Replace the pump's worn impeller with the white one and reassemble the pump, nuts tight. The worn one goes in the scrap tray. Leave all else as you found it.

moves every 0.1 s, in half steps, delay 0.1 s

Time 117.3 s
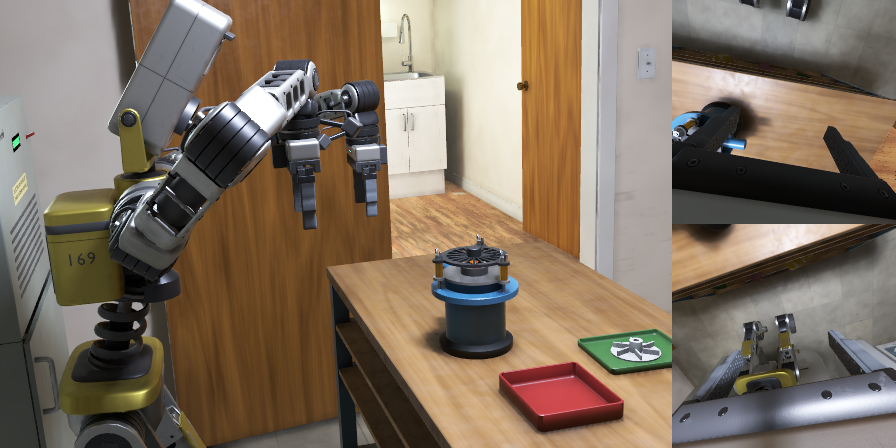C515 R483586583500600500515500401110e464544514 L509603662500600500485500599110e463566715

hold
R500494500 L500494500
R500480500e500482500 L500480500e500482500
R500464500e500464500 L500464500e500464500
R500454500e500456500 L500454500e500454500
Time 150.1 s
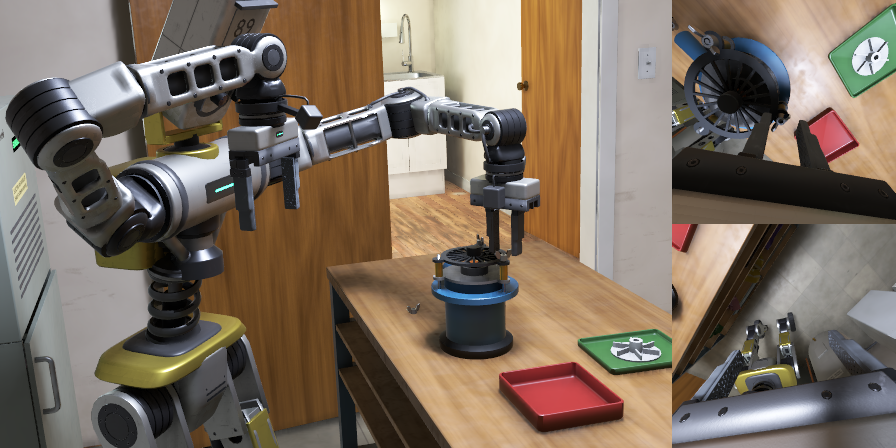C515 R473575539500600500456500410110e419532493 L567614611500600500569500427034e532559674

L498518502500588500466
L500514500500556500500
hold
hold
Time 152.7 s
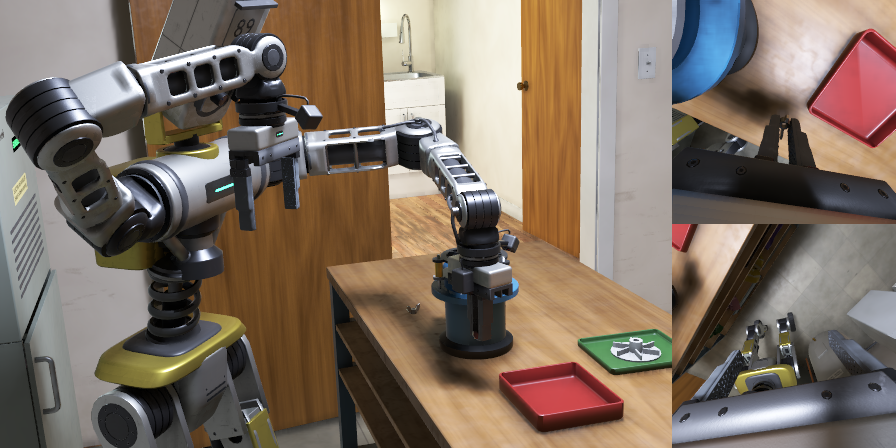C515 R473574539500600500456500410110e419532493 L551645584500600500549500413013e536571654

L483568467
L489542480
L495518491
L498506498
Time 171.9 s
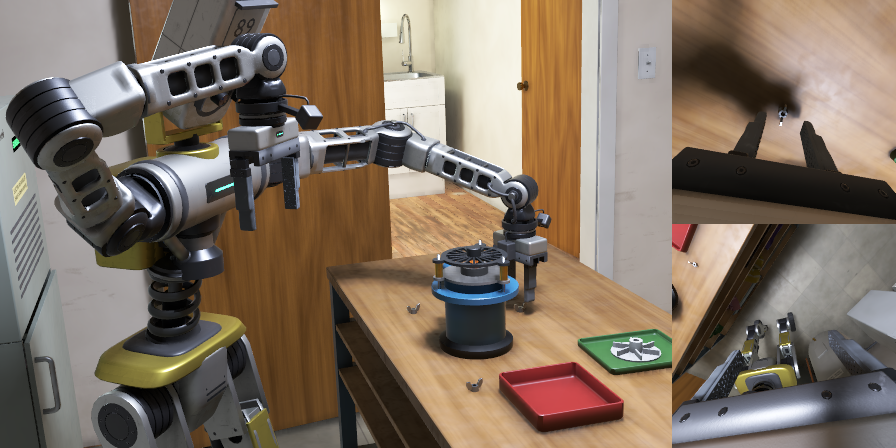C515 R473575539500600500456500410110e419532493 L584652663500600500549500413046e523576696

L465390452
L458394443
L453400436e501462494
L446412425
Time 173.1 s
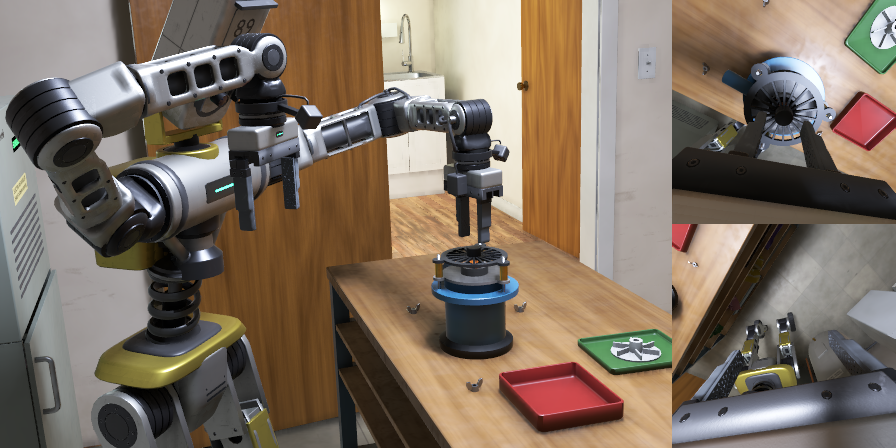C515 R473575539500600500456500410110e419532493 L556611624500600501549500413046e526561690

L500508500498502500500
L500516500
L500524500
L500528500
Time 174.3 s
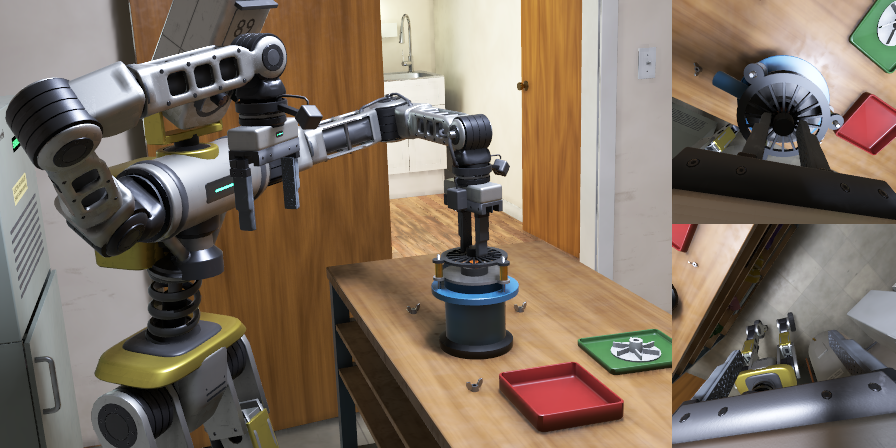C515 R473574539500600500456500410110e419532493 L556618624500600500548500412025e526564690

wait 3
L500494500
L500488500
L500476500
L501466508
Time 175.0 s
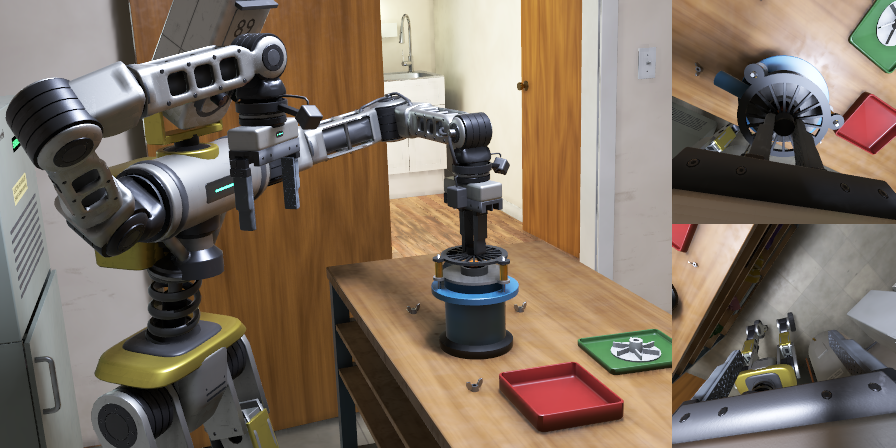C515 R473575539500600500456500410110e419532493 L556617624500600500548500412025e526563690

L503460545e479488531
L507462588e461494559
L509478615
L510500623
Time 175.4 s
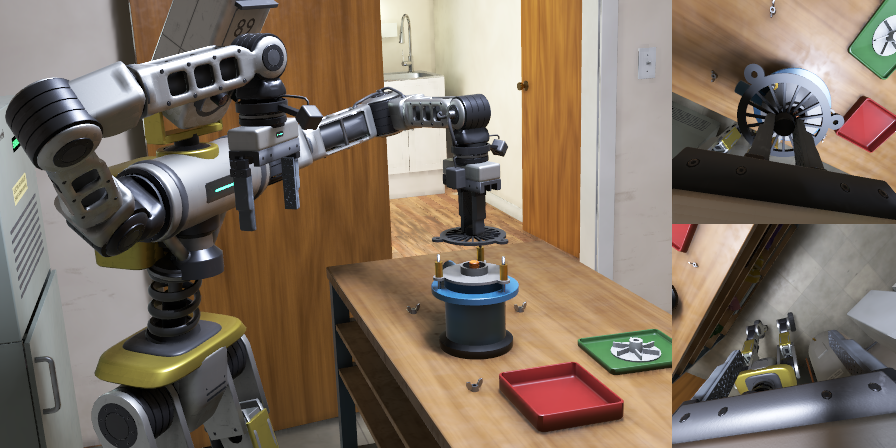C515 R473575539500600500456500410110e419532493 L557609634500600499548499412025e521562697

L510526621
L509552613
L508578596
L506596580
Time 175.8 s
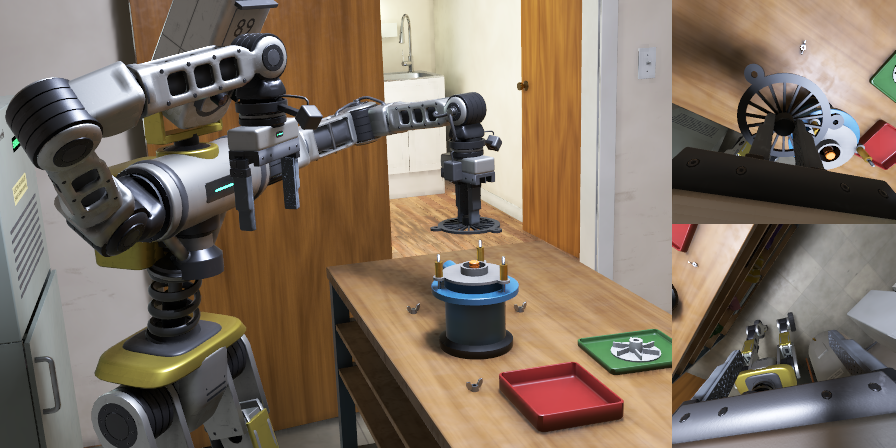C515 R473575539500600500456500410110e419532493 L559614660500600499548499412025e509569711

L507610562
L505616549
L503618535
L502612525
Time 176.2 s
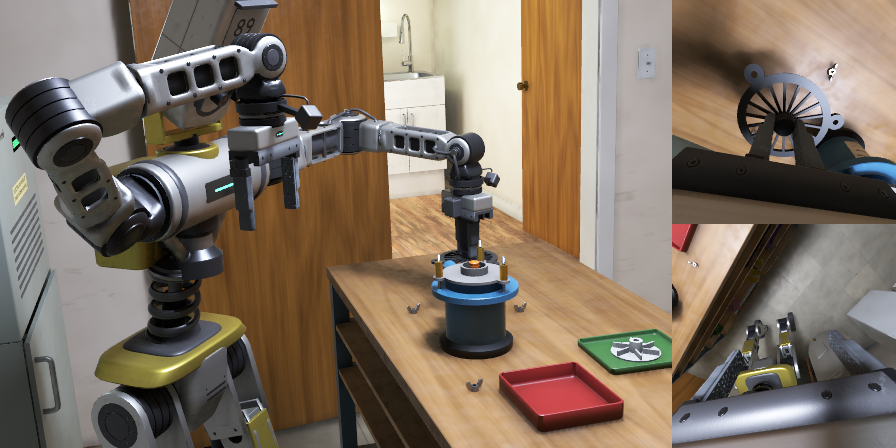C515 R473574539500600500456500410110e419532493 L560637674500600500548500412025e502574717

L502586514
L501556508
L499526504
hold
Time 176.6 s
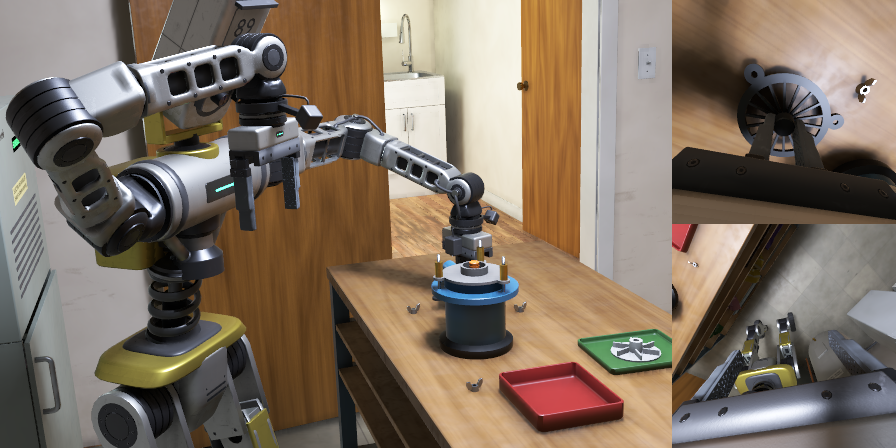C515 R473574539500600500456500410110e419532493 L560656678500600500548500412025e504576716

hold
hold
L500500498
L500506500
L500514500
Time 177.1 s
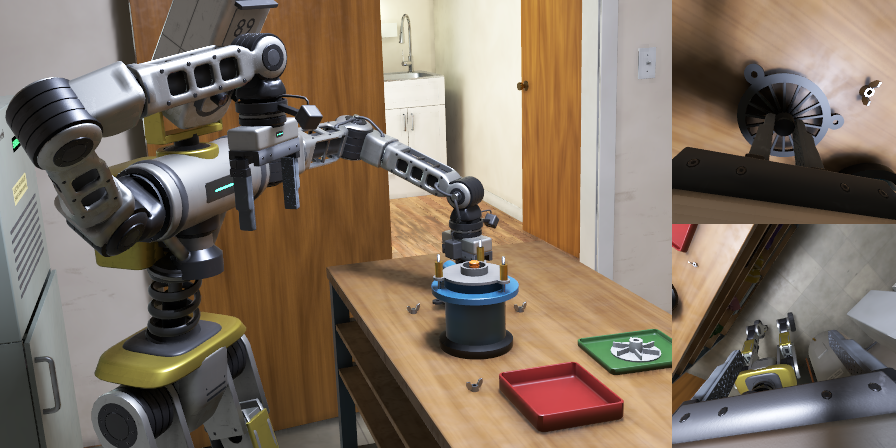C515 R473574539500600500456500410110e419532493 L560657678500600499548499412025e504576715

L498518500
L500514500
L500508500502500500521
hold
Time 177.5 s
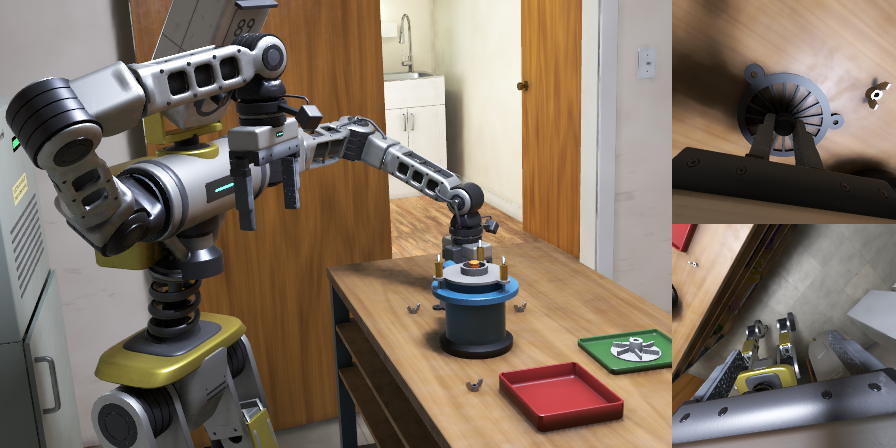C515 R473575539500600500456500410110e419532493 L560660678500600500548500412025e505576715

hold
hold
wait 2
L500486500
L498468498500500500485
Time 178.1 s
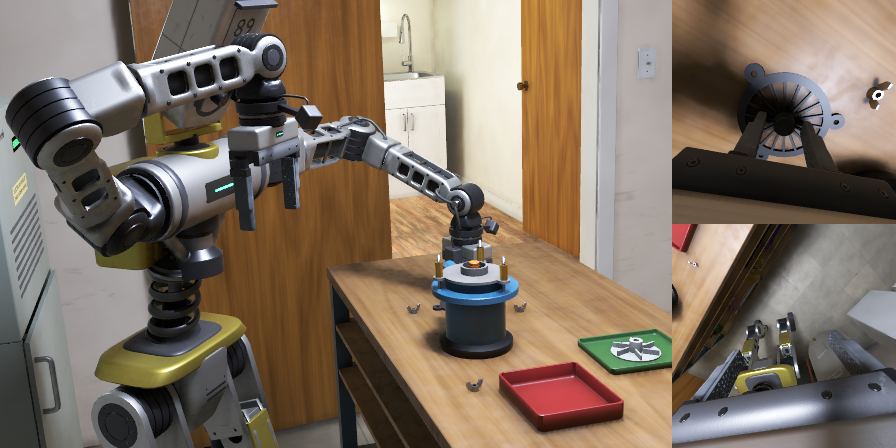C515 R473575539500600500456500410110e419532493 L560661678500600500548500412046e505576715

L494442485
L489420466
L481410449
L477408436
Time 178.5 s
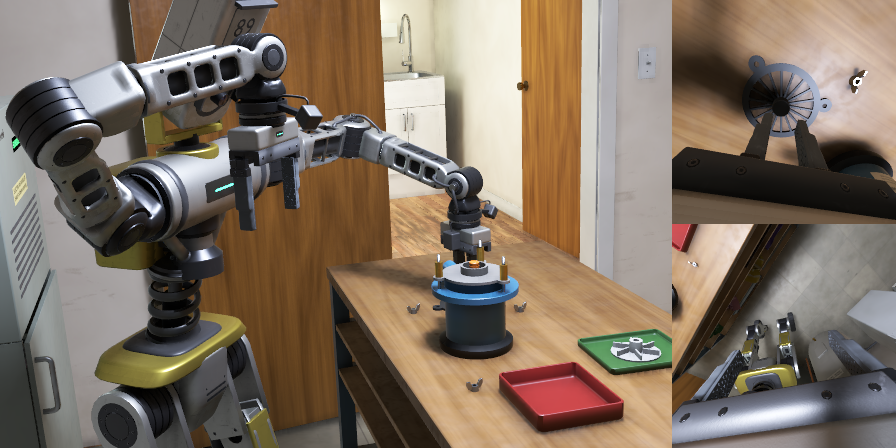C515 R473574539500600500456500410110e419532493 L559649674500600500548500412031e503575716

L473412425e518482489
Re500494500 L470420419e527476480
L469430412e535476471
L467438408e542476464
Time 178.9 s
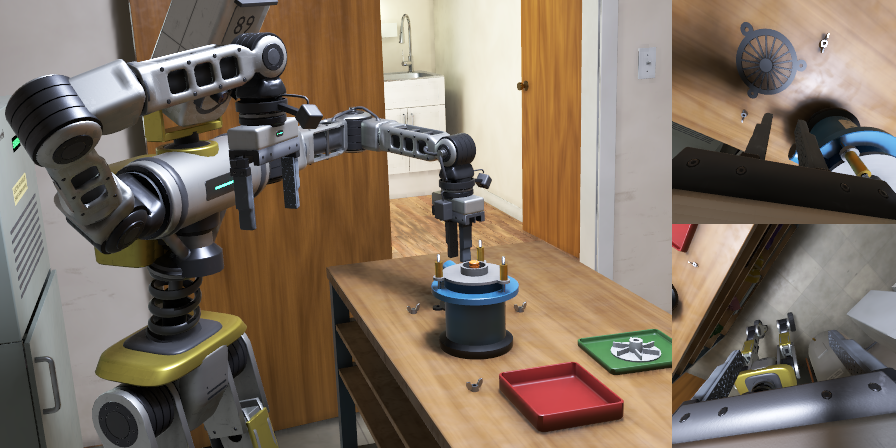C515 R473574539500600500456500410110e419531493 L553630659500600500548500412031e506572714

L464444402e547470455
L463452397
L463466399
L466476404
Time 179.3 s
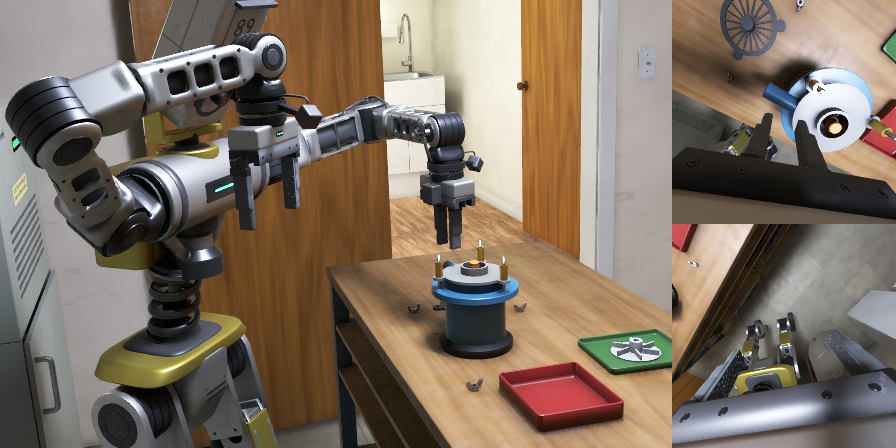C515 R473574539500600500456500410110e418532494 L545617638500600501548500412031e516565704

L474488427
L483494453
L491498478
L497500493498500500500
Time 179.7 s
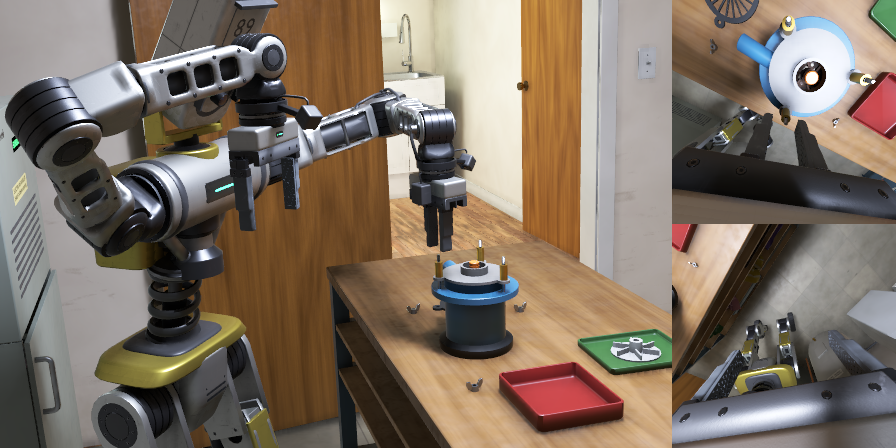C515 R473575539500600500456500410110e418532494 L539614622500600501548501412031e524561692

hold
hold
L502512500
L502526500
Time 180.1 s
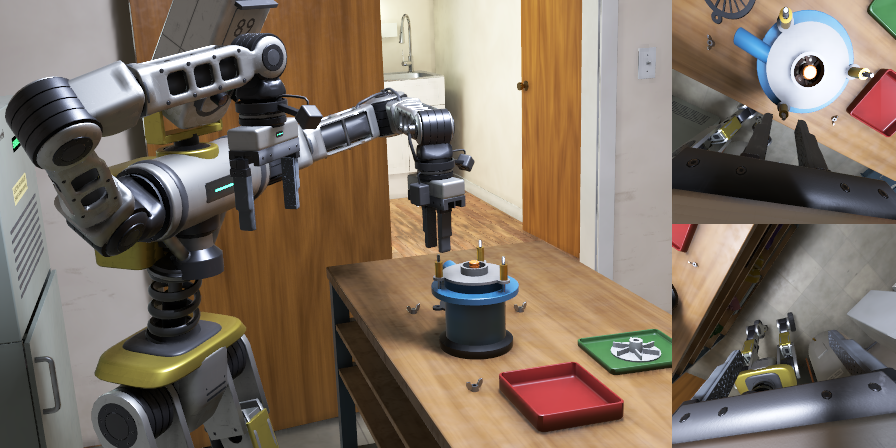C515 R473575539500600500456500410110e418532493 L539614621500600500548500412031e524561692

L500540502
L500544502
L500534500
L500516500500498500470
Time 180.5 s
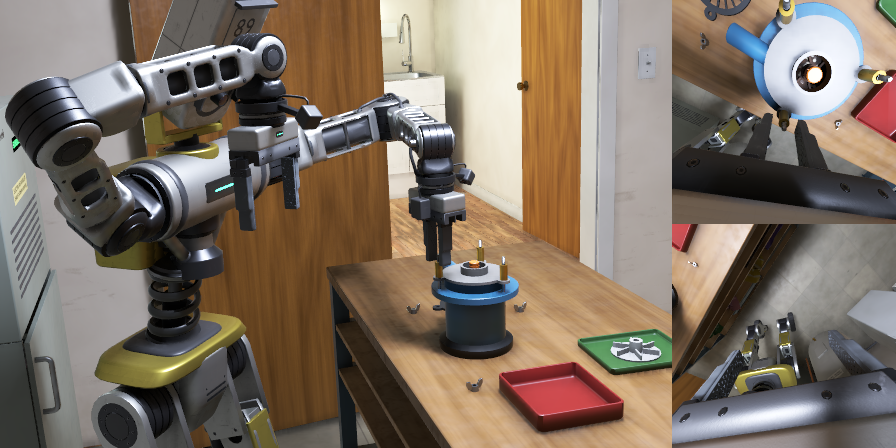C515 R473575539500600500456500410110e418532493 L539621621500600500548500412031e525564692

L500506500
hold
hold
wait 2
L500486500e498486500
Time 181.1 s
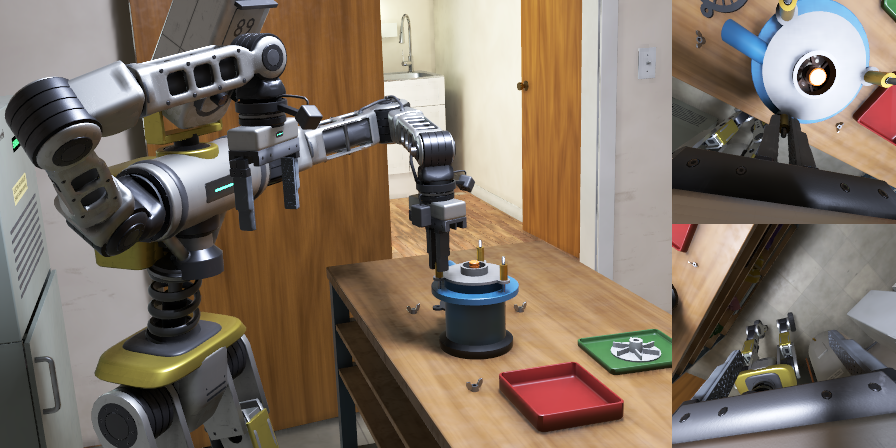C515 R473575539500600500456500410110e418532493 L539623621500600500549500413013e525565692

L500470500
L500446500
L499432504
L500452528
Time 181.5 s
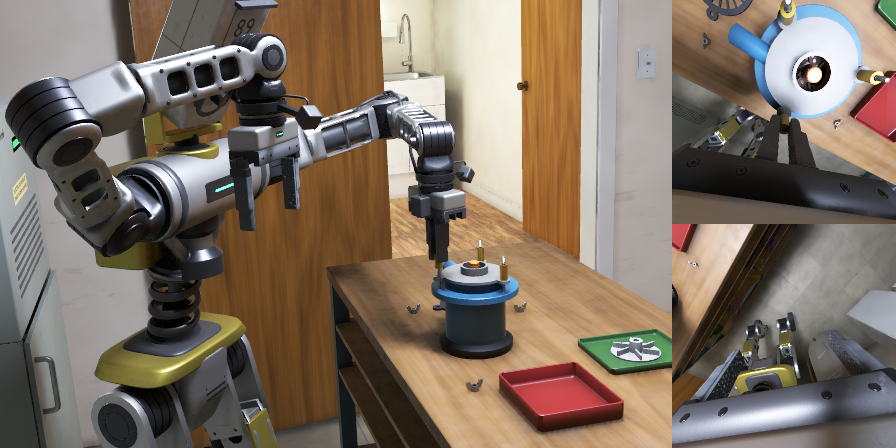C515 R473575539500600500456500410110e418532493 L539617621500600500549500413013e524562692

L500486557
L498522581
L498546595
L497560601
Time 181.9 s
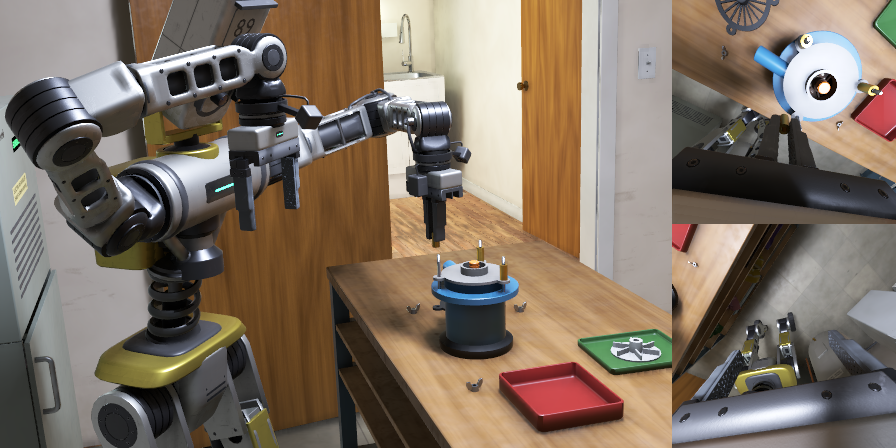C515 R473574539500600500456500410110e418532493 L539613632500600500549500413013e518563701

L495566600
L496568596
L498568597
L498568595
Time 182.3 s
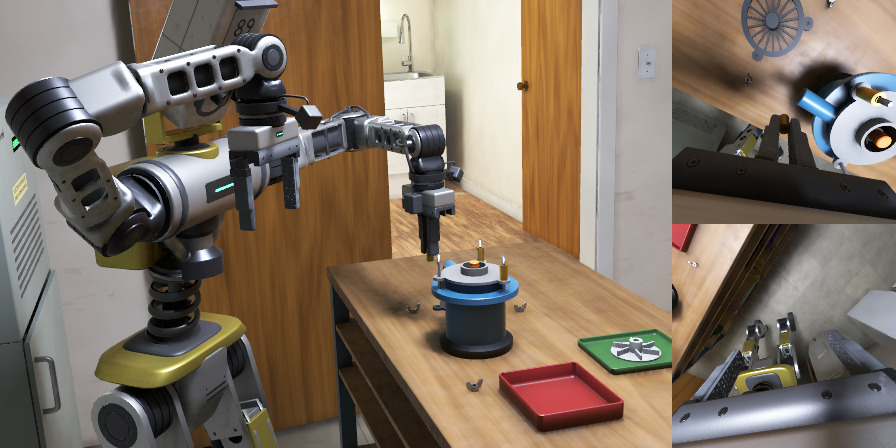C515 R473574539500600500456500410110e418532493 L538627654500600500549500413013e503573716

L498568595
L498568595e429518528
L498568597e438514521
L498564593e445512516
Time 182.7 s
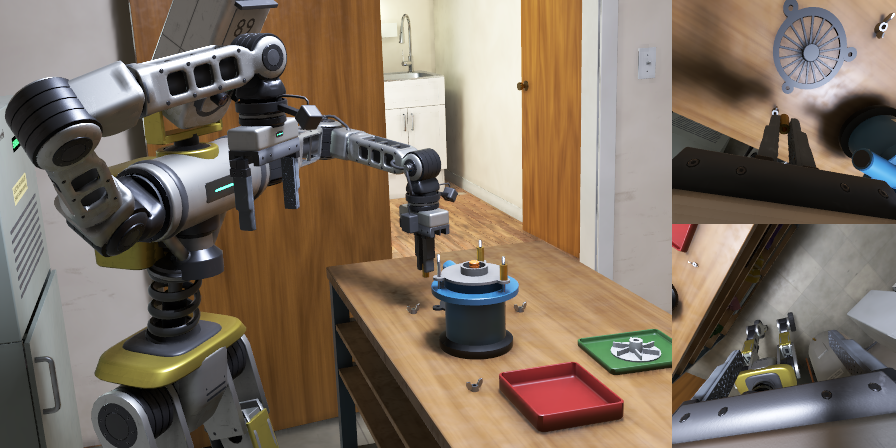C515 R473574539500600500456500410110e418532493 L538642674500600500549500413013e486577724

L495558586
L498542564
L500528542
L499512520
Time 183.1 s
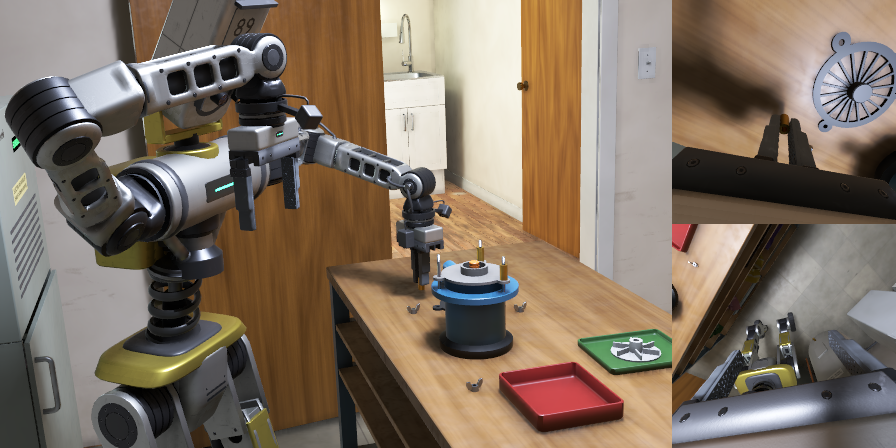C515 R473574539500600500456500410110e418532493 L537654692500600500549500413013e477579727

L499504506
hold
hold
L500508498
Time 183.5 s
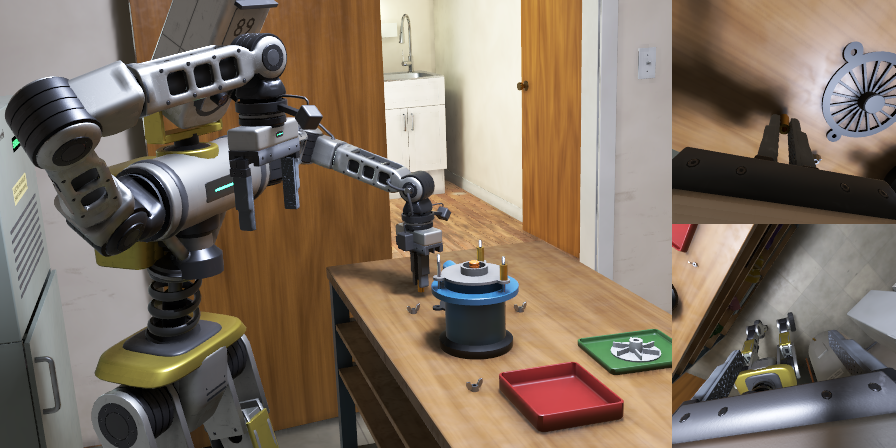C515 R473575539500600500456500410110e418532493 L537656695500600500549500413013e476579727

L500516500500502502500
L500516500
L502512500500500500518
hold
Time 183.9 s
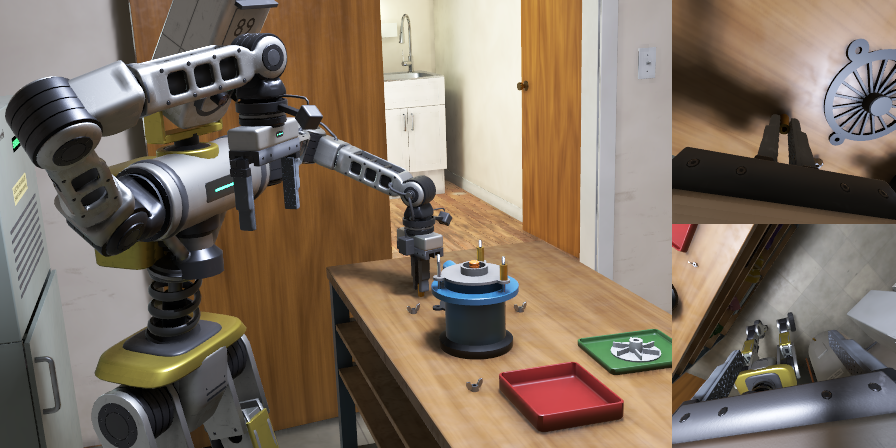C515 R473575539500600500456500410110e418532493 L537659695499600500548500412013e478578727

hold
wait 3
L500496500
L500490500
L500480500
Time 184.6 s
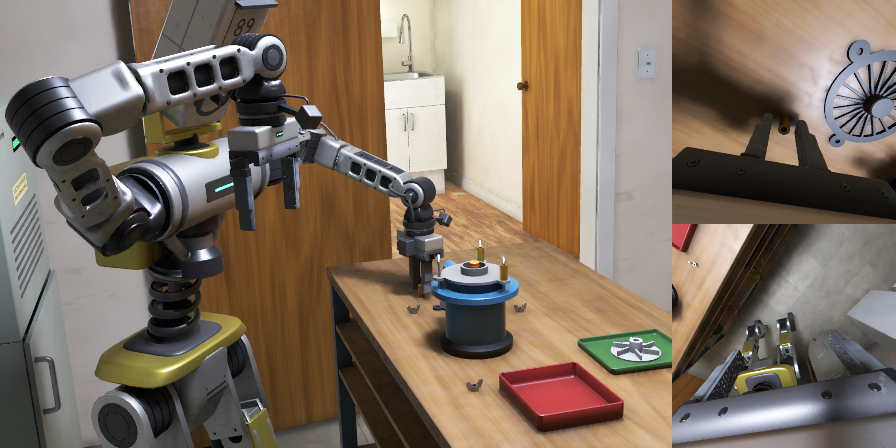C515 R473575539500600500456500410110e418532493 L537659695500600500548500412031e478578727

L501468496
L508444475
L517424452e521502495
L524414437e538500491
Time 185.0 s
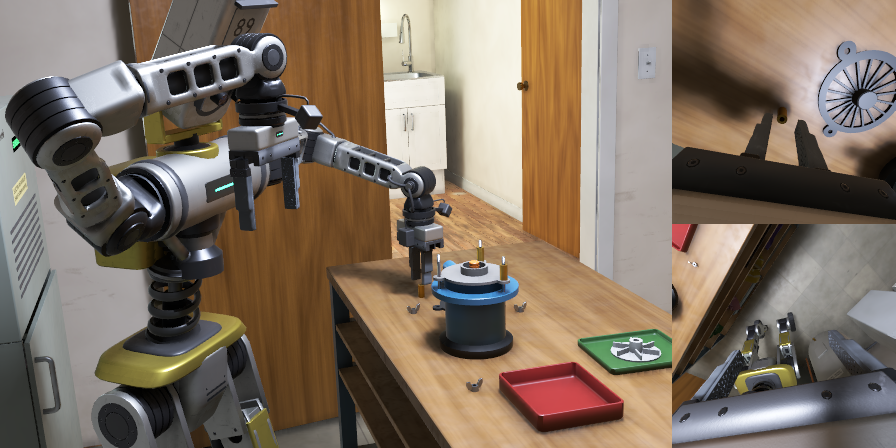C515 R473574539500600500456500410110e418532493 L538651693500600500548500413031e477578727

L525412431e551496485
L525412425
L528416421
L531426416
